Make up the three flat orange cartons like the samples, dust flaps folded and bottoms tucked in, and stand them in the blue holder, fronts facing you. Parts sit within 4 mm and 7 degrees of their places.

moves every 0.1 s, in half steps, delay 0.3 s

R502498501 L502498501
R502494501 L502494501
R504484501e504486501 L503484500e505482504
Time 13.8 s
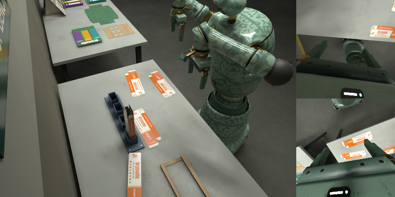C543 R533646537500600500528500404110e527607607 L547654445500600500472501596110e606614405

R504470501e512472502 L504470501499500502500e511466506
R506458502499500502500e516460502 L506456502e513454510
R503450502e519454502 L503448502e511448512
R500446500e520450501 L502446501e510446513
R500456500e516456500 L502456501e508454509
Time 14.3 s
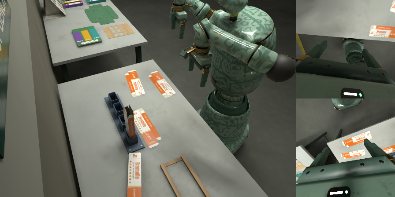C543 R534640538500600499528499404110e529601608 L548648445500600499472501596110e607608406

R502460501e514458501 L502460501e507458508
R502458501e514456501 L500458500e508454509
R502458501e514456498 L500458500e508454509
R500458500e514456498 L500458500e507454508
R500456500e516452500 L500454500e508452509
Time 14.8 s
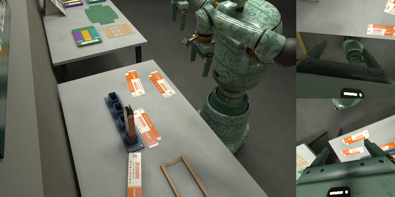C543 R534629538500600499528499404110e533591608 L548637445500600499472501596110e609597409

R500456500e516454500 L500454500e507452508
R502456501e514454498 L502456501e507454508
R500456500e514454498 L500456500e507454508
R498460499e512456497 L500460500e504456508
R498462499e511458499 L498462499e504456508
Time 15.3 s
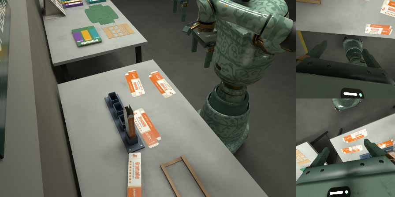C543 R534617538500600499528499404110e537577608 L548624445500600499472501596110e611582412

R500468500e508462499 L498470499e503460505
R499478502e506470499 L499480502e502470504
R497492500 L499490502e498484503
L498500499501500498500
hold
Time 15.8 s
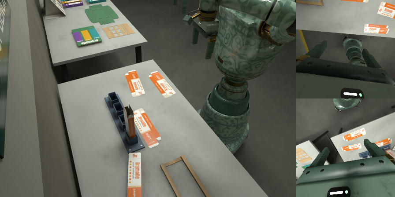C543 R534608537500600499528499404110e540568608 L548616445500600499472501596110e612573414

hold
hold
hold
B502505501
B504514503
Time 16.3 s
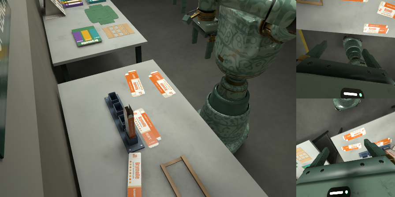C543 R533608537500600499528499404110e540566608 L547616444501600500472501596110e611571414

B507523505
R503498492503500500500 L503500492 B510532507
B513540508
B515548509
B517554511
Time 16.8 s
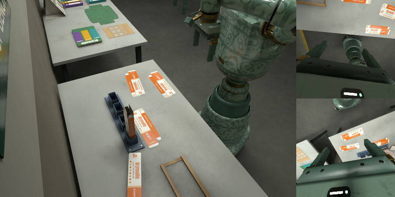C543 R533608530500600499529499404110e539566602 L548616437501600499471501596110e612571408

B519559512
B520563513
B521566514
B521568514
B521567514
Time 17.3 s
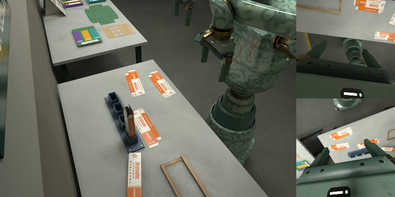C543 R533608493500600500533500406110e536566563 L552616401501600500467501594110e618571373

B520566514
B520565513
B519561512
B518555511
B516550511
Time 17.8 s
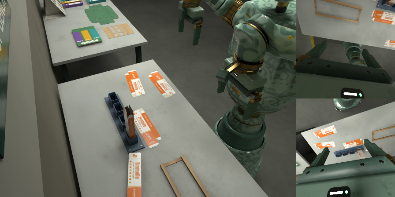C543 R535608454500600500538500407110e535566529 L559616363501600500463501593110e625571343

B513542509
B511534507
B508525505
B505516503
B502507501
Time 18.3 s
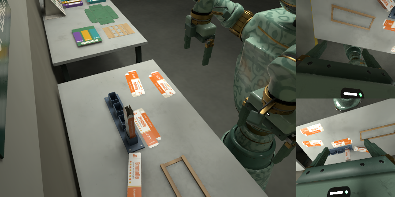C543 R539608420500600500541500409110e535566491 L566616330501600500459500591110e633571309

hold
hold
hold
hold
R495514503496504492473 L494508508504512501460
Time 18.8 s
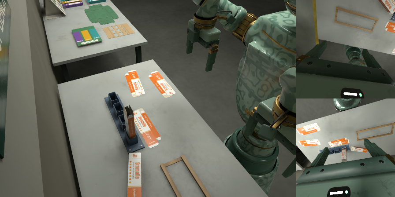C543 R539608416500600500542500409110e536566486 L566616326501600500458501591110e634571305

R484532513492510484500 L485518519511526506460
R470560525486520469500 L470532532517544511460
R464584533481532457500 L459544542523562516500
R463602540478542447500 L454550548527572524500
R464612545476552443500 L453550550530576534500
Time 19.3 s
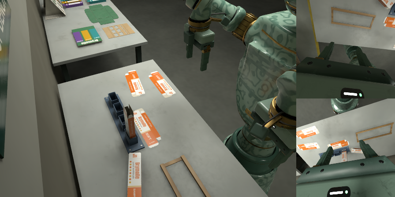C543 R536614418512599494534490407083e532574492 L563619330498600507476493597059e632576303

R467610548473562443500 L455546544526576541500
R470602548473570443500 L457542538522572546500
R465586544474576446500 L460536532520564549500
R455570538474584449500e562558595 L460534525516558554500
R438544533475590455500e563536581 L462530516511554557500
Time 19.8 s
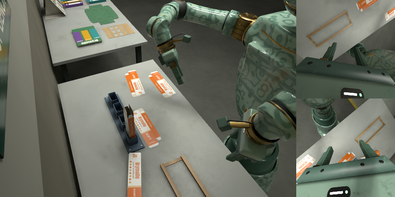C543 R527640428544581461482466408083e530600512 L552631340485593534539474588056e628591299

R421524529474592459500e562522570 L465528508507548559500
R399504527473594460500e550514550 L469526501502540558500
R383490525471594462500e538506535 L474524494499532553500
R368478528470594464500e527502524 L482516491499522540500
R363470534467592464500e519500518 L490510490497512526500
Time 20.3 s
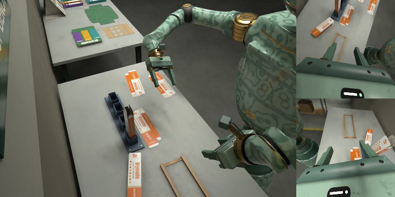C543 R508653439517546413408475469083e547616538 L542641346465574557586502551056e630612296

R361466540465590464500
R361468543463590460500 L500502500499502504500
R370476545461586456500
R383484545459584455500 L500500500
R401500539459582452500
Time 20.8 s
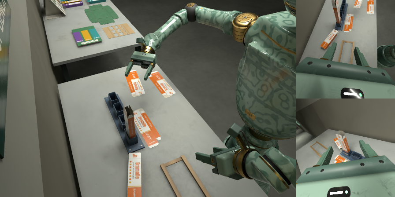C543 R476647448459525412410508544083e551616542 L539643344457567560589521541056e632618295

R416516533458580446500
R438538520459578442500
R462554506463576440500
R496574486470572435500
R529588464476568427500
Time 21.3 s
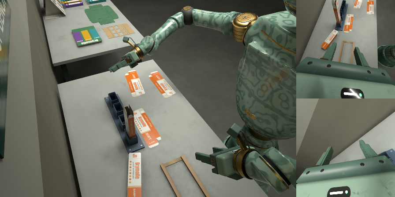C543 R449648460418529451476561576083e546619536 L539643344456567560589521541056e632618295

R568598444484558421500
R603598428491546419500
R630586419501532419500
R647572415505520420500
R644550418509508428500e472496419
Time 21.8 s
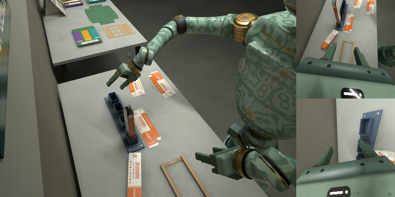C543 R458674452438578490567559546083e532624516 L538643344457567560589521541056e632618295

R631532428510500436500
R601514447506496454500
R567506464504494470500
R533498478501496486500
R512496489
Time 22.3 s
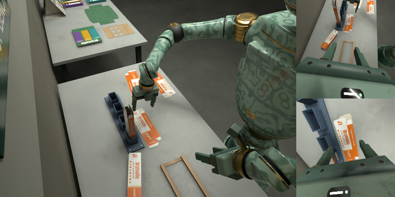C543 R491688434493600500591506541083e526625499 L539643344456567560589521541056e632618296

hold
hold
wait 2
R495508496
R491522493
R484544485500498500500
